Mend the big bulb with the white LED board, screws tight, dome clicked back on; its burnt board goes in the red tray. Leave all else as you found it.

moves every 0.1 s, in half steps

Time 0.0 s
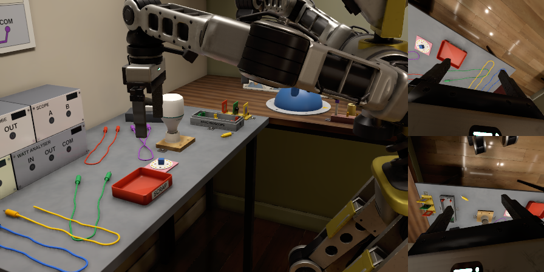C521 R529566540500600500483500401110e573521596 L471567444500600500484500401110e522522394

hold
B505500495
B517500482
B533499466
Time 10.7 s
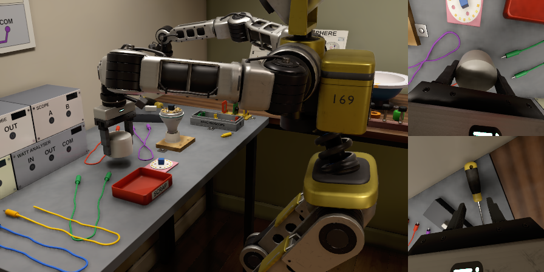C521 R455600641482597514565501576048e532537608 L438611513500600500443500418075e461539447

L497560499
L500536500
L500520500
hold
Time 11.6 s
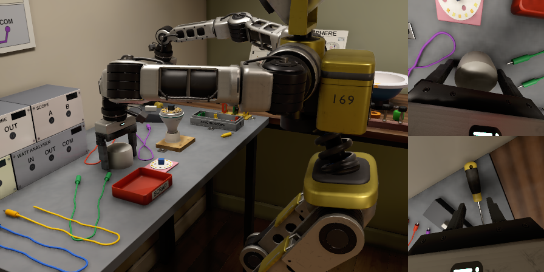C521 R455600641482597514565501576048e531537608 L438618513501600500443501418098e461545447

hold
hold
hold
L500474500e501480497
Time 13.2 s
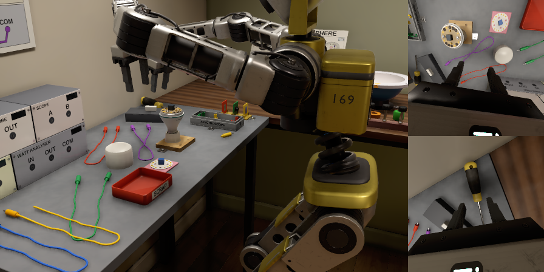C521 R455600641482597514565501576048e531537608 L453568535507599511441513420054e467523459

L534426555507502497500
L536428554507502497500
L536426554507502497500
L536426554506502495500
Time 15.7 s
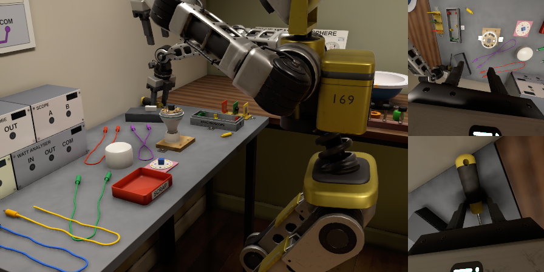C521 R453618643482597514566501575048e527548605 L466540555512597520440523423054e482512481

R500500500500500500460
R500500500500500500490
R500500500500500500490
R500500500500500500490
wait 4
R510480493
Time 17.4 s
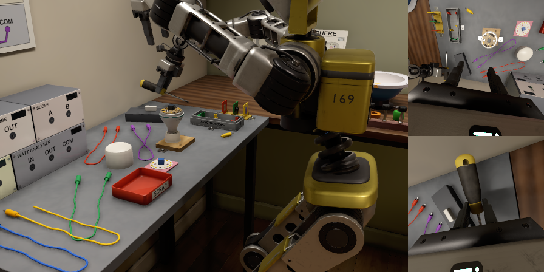C521 R457599633456590505543516589029e549537616 L466540556513597520440523423054e482512481

R504458443498474525500
R507458433496474524500
R509460428496474524500
R508460430497474526500
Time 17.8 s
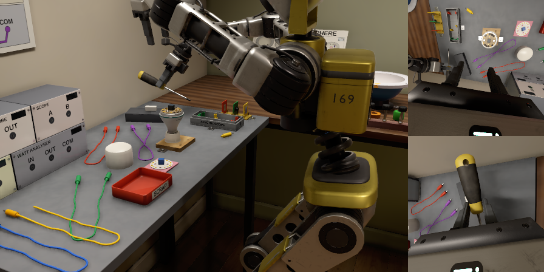C521 R458590618440580494521523595029e561537620 L466540555513597520440523423054e482512481

R507466435498474525500
R506468438498474525500
R507468439497474526500
R509468439497474526500
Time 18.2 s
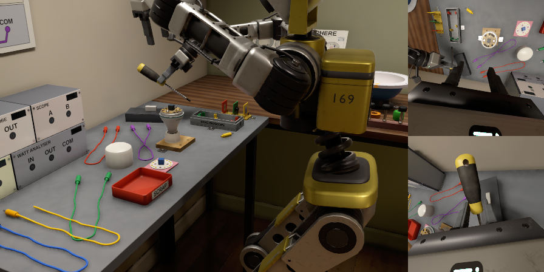C521 R460583605428567480497527596029e570540621 L466540555513597520440523423054e482512481

R509468439497474526500
R509468439497474526500
R509466439497474526500
R511466438498472525500
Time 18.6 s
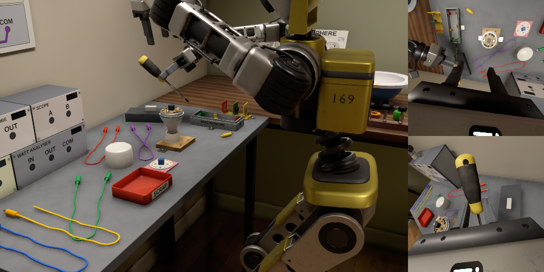C521 R462576591422552464474526593029e575543621 L466540555512597520440523423054e482512481

R511466438498472525500
R512464435498474525500
R513464432498476525500
R514466430497474526500
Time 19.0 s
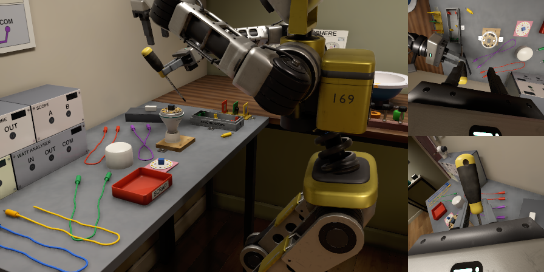C521 R464568577423536448452519586029e577545621 L466540555512597520440523423054e482512481

R514470430497472526500
R513478437498472525500
R512484446498474525500
R511494457497474528500
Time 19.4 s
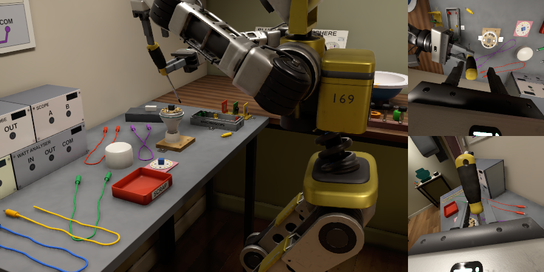C521 R467564564429521433433510574029e576549621 L466540555512597520440523423054e482512481

R510502465497474528500e482522499
R507508477498476525500e484524499
R505510487498478521500
R502508495499486512500
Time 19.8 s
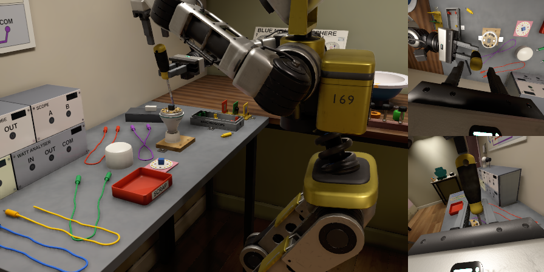C521 R468566560439509421421499561029e572554621 L466540556512597520440523423054e482512481

hold
R500500500501500502500
hold
hold
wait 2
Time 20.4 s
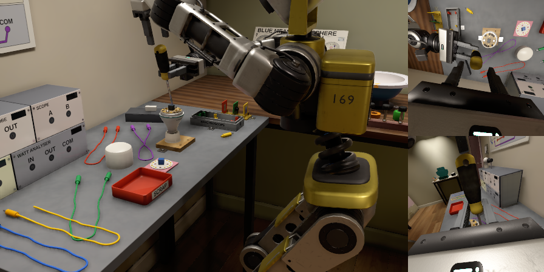C521 R468566560440509421420498560029e571555621 L466540555512597520440523423054e482512481

L504520505
L507542510
L509554514
L508556512
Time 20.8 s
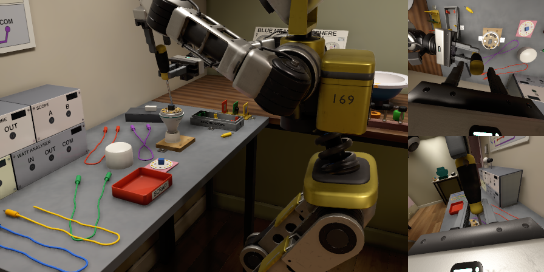C521 R468566560440509421420498560029e571555621 L467547557512597520440523423054e480515480

L508556512
L505556511
L505552511
L506544508e493512499
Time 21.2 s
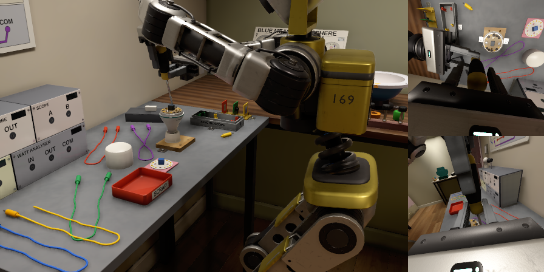C521 R468566560440509421420498561029e571555621 L468559560512597520440523423054e477521480

L504526505
hold
L500500500
L500500500500500500460
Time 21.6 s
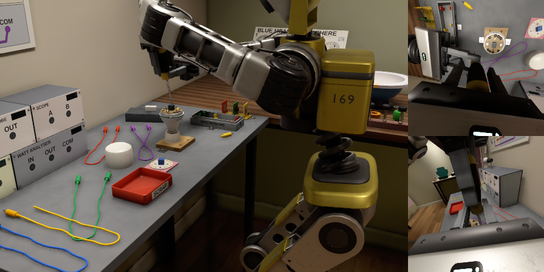C521 R468566560440509421420498561029e571555621 L469563560512597520440523423054e476521480

L500500500500500500460
L500500500500500500461
hold
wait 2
R502498499498500501517
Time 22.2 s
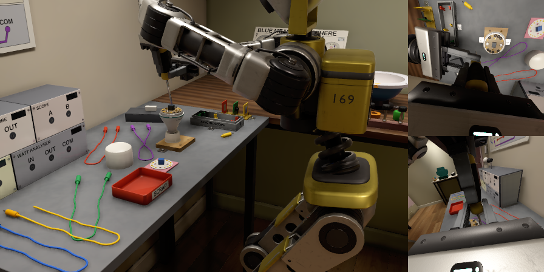C521 R468566560440509421420498561029e571555621 L469563560512597520440523423032e476521480

hold
R500500500500500500500
hold
hold
R500502500
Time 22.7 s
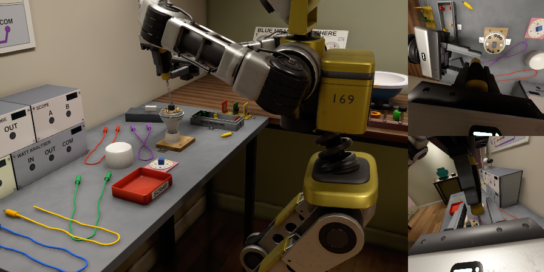C521 R468566560440508421420498560046e571555621 L469563560512597520440523423032e476521480

L500498500
hold
hold
R516498519
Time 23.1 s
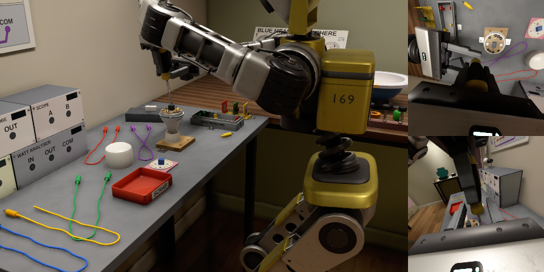C521 R469566560440508421420498560046e571555621 L469563560512597520440523423032e476521480

R528496538502500499500
R529494539509500496500
R522496528516498491500 L500494500
R514500516524496485500 L505474502495500504500
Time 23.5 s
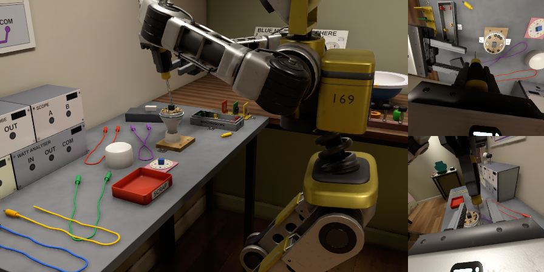C521 R474566567441518421420497560046e578552621 L469562560512597519440523423032e476521480

R506504513528496480488 L514450502488500508500
R504506514530496479500 L533444500480498514500
R506512517533498480500 L544452491476498515500
R508516523533498480500 L530466471480498514500
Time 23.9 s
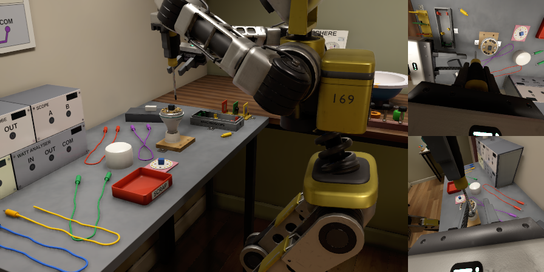C521 R475567571447544427418495557034e576548621 L476551559502600505440505421032e486514487

R508518527532496479500 L509478454486498509500
R505520531532496479500 L497488464493500503500
R508524536532498479500
R512528541533498480500
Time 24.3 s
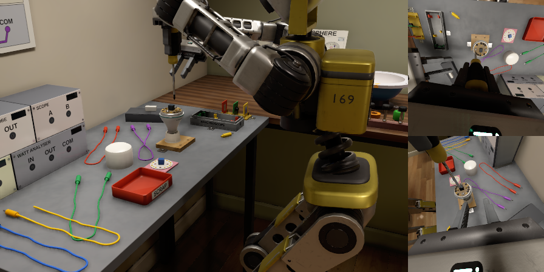C521 R477572578458568440416496554034e572545621 L476549553500600500440500420032e485511484

R513530542533496480500
R513530542532496479500e477484497
R512528541532496479500e477482497
R510526537533496480500
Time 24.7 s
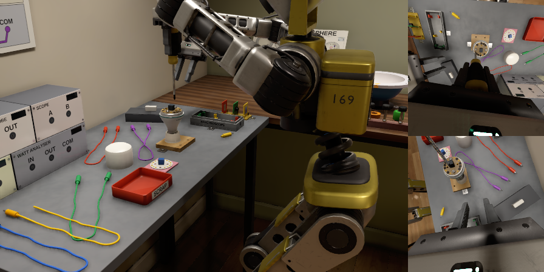C521 R480578587471586457414496550034e567542621 L476549554500600500440500420032e485511484

R511524534533496480500
R510522531532498479500
R510522526532498479500
R507520521533496480500
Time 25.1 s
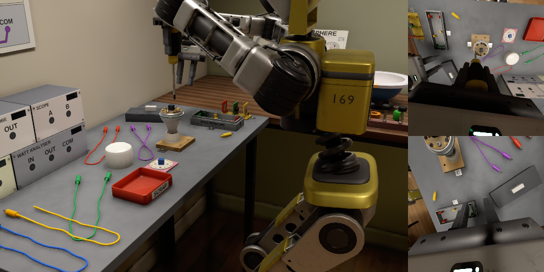C521 R482583593484596476412498548034e561540620 L476549554500600500440500420032e485511484

R507516519531496481500
R507514515528498480500
R505510511526498484500
R503506505517498490500
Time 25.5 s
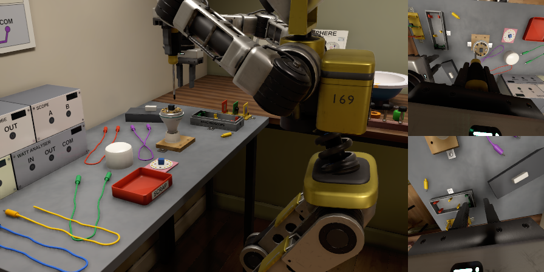C521 R483586597499600499411500546034e553538618 L476549554500600500440500420032e485511484

hold
hold
hold
L500516500497492499500
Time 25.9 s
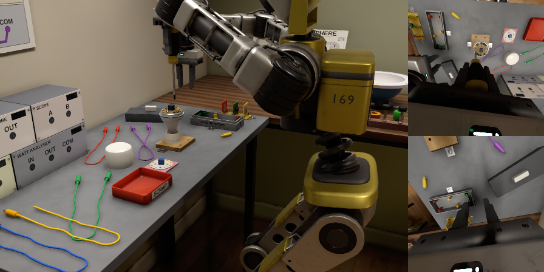C521 R483586597500600500411500545034e552537617 L476549554500600500440500420032e485511484

L500530500497488499500
L500532500497498499500
L499522498500508500500
L500512500
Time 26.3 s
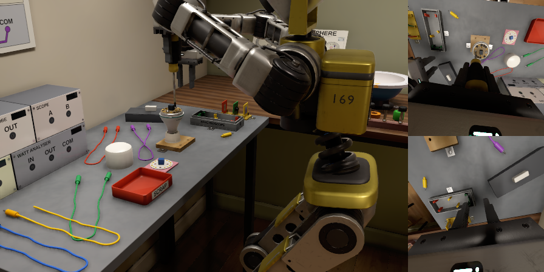C521 R483586597500600500411500545034e552537618 L476555553500600499441499420032e483513484

hold
hold
L501502502500458500500
L501502502500414500500
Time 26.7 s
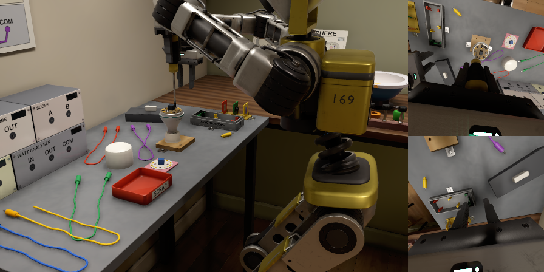C521 R483586597500600500411500545034e552537618 L476555554501600499459499409032e483513484

L500502500500396500500e507486497
L500502500500394500500
L500502500500396500500
L501502502500396500500
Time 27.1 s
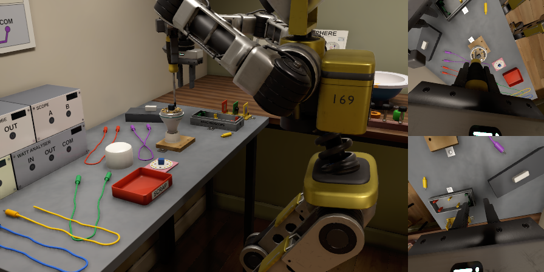C521 R483586597500600500411500545034e552537618 L476555554501600500534499406032e485511483

L501502502500396500500
L501502502500396500500e510484498
L499502503500396500500
L498502501500396500500
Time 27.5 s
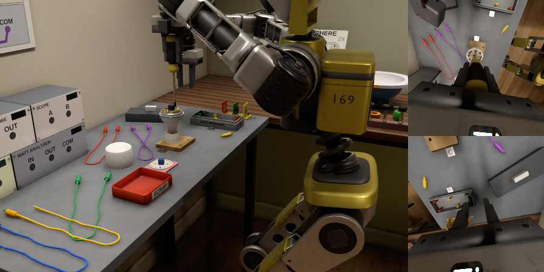C521 R483586597500600500411500545034e552537618 L476555554501600500590499457032e487508483

L498502501500394500500
L498502501500394500500
L500502500501396502500e517480499
L500502500501396502500
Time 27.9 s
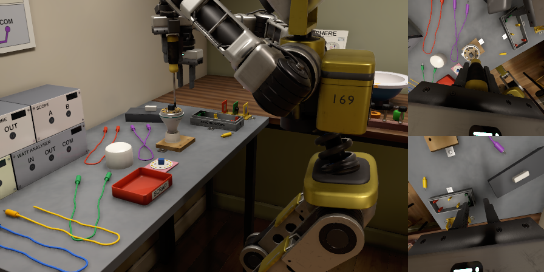C521 R483586597500600500411500545034e552537618 L476555554500600501594499534032e489505482

L498502501500396500500
L498502501500396500500
L498502501500396500500
L500502500501396502500
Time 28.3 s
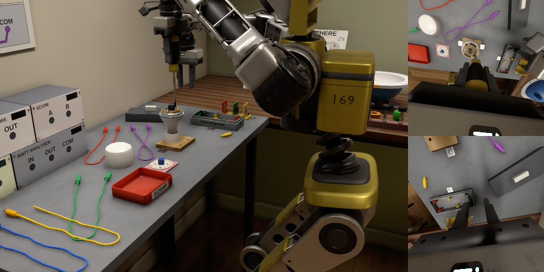C521 R483586597500600500411500545034e552537618 L476555554500600501543499590032e492502483

L500502500500396500500e507494501
L498502501500396500500e498502501
L498502501500396500500
L500502500500396500500e501500502
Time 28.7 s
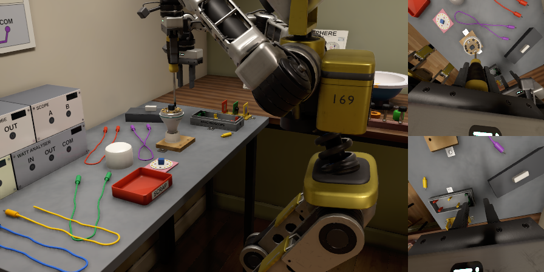C521 R483586597500600500411500545034e552537618 L476555554499600501468499595032e494501483

L500502500501396502500e496502500
L500502500500396500500
L500502500500394500500
L500502500500404500500
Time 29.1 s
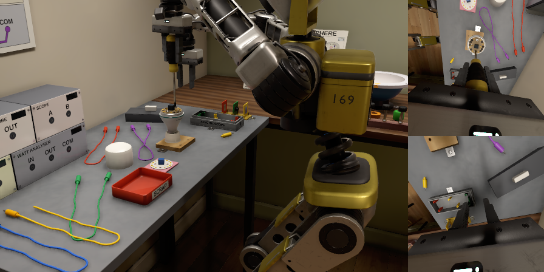C521 R483586597500600500411500545034e552537618 L476555553499600500411499545032e495500484

L500494500500456500500
L500488500500514500500
L500488500500564500500
L500494500500596500500
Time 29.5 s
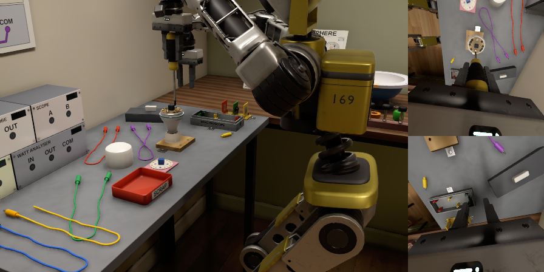C521 R483586597500600500411500545034e552537618 L476554553499600500421499561032e495500484

L498498501500608500500
L500500500500610500500
L501500502500612500500
L500498500500612500500
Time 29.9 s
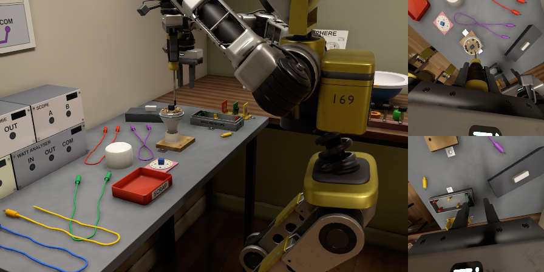C521 R483586597500600500411500545034e552537618 L476554554499600500492500600032e491503483

L500500500500612500500
L500500500500612500500
L500500500500612500500
L501498502500610500500
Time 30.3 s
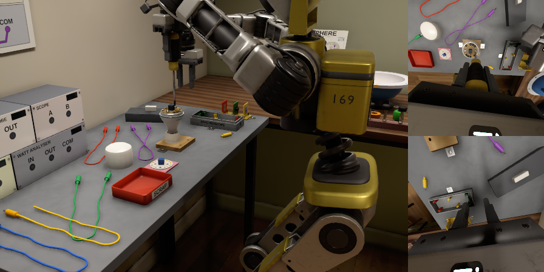C521 R483586597500600500411500545034e552537618 L476554554500600501568500573032e487507482

L502498499500610500500e493508499
L502500499500612500500
L500500500500612500500
L501500502499612498500e495512504
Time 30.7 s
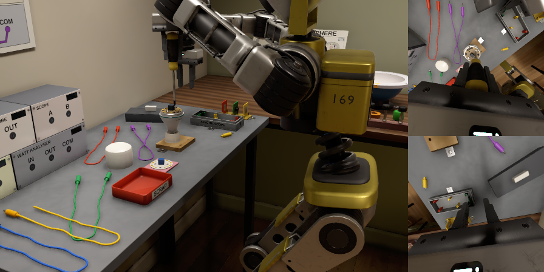C521 R483586597500600500411500545034e552537618 L476554554500600501600500499032e485510482

L502500499500612500500
L502498499500612500500
L500498500500612500500
L500500500500612500500
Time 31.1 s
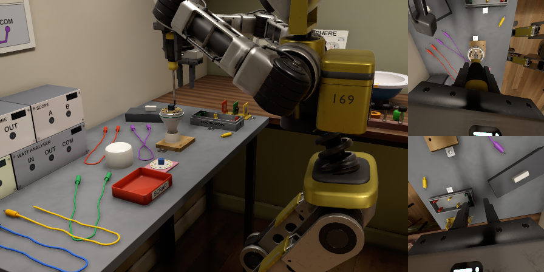C521 R483586597500600500411500545034e552537618 L476554554501600500566500425032e484512483

L500500500500612500500
L500500500500612500500
L500500500500612500500
L502500499498604501500
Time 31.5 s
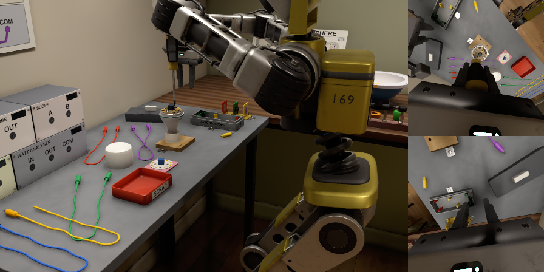C521 R483586597500600500411500545034e552537618 L476554554500600500489500401032e482515484

L502506499500572500500
L500514500
L498510501500468500500e501496497
L501502502500418500500e506488499
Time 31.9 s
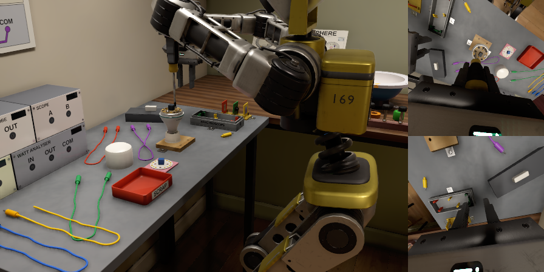C521 R483586597500600500411500545034e552537618 L476555554501600499486499401032e482516484

L501502502500396500500
R500500500 L500502500500394500500
L498502501500394500500
L499502503500394500500
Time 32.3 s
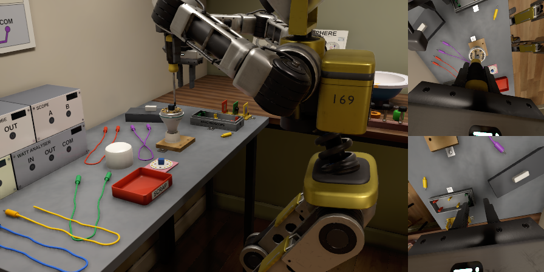C521 R483586597500600500411500545034e552537618 L476555554501600500561499421032e483514483

L499502503500392500500
L500502500500392500500e506482495
L500502500500392500500
L500502500500394500500
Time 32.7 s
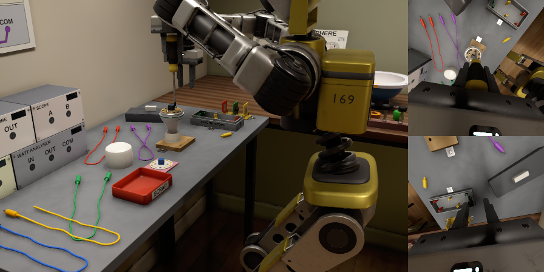C521 R483586597500600500411500545034e552537618 L476555554501600501599499489032e484511483

L498502501500394500500
L498502501500394500500
L500502500500392500500
L501502502501392502500
